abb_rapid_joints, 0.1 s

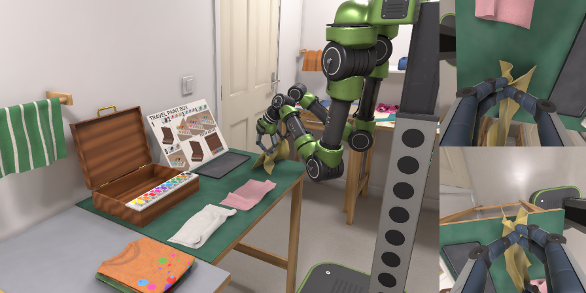R joints -11 -4 133 -9 -90 -170, 448 -169 115, 0 0 -100, -100 5 0, 0, tips 0 3 141, 12 12 145, -12 13 145. L joints -37 4 121 -27 -93 -145, 445 8 95, 0 0 -100, 99 12 0, 0, tips 0 -5 140, 12 -16 145, -12 -14 145. Torso joints 585. Base. Camera -170 1306 640, 52 -78 -34, -84 -55 -2
T_ROB_R: MoveAbsJ [-10.6,-3.6,133.2,-8.5,-90.5,-169.8], vmax, fine, tool0;
T_ROB_R: g_MoveTo 0.0;
T_ROB_R: Set_thumb [0.0,2.7,141.4];
T_ROB_R: Set_index [11.5,12.1,144.6];
T_ROB_R: Set_middle [-11.5,12.8,145.1];
T_ROB_L: MoveAbsJ [-37.1,3.9,120.7,-26.6,-92.9,-145.1], vmax, fine, tool0;
T_ROB_L: g_MoveTo 0.0;
T_ROB_L: Set_thumb [0.0,-5.1,139.8];
T_ROB_L: Set_index [11.5,-15.6,144.7];
T_ROB_L: Set_middle [-11.5,-13.9,145.0];
Set_torso [585.4];
Set_base [0.0,0.0,0.0];

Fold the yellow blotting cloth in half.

T_ROB_R: MoveAbsJ [-11.9,-1.4,134.2,-9.2,-93.5,-169.0], vmax, fine, tool0;
T_ROB_R: Set_thumb [0.0,22.4,128.5];
T_ROB_R: Set_index [11.5,-5.6,137.0];
T_ROB_R: Set_middle [-11.5,-6.4,136.8];
T_ROB_L: MoveAbsJ [-35.3,5.3,123.3,-25.5,-95.8,-148.5], vmax, fine, tool0;
T_ROB_L: Set_thumb [0.0,-20.9,129.1];
T_ROB_L: Set_index [11.5,0.7,137.7];
T_ROB_L: Set_middle [-11.5,3.2,137.0];
Set_base [0.0,0.1,0.0];
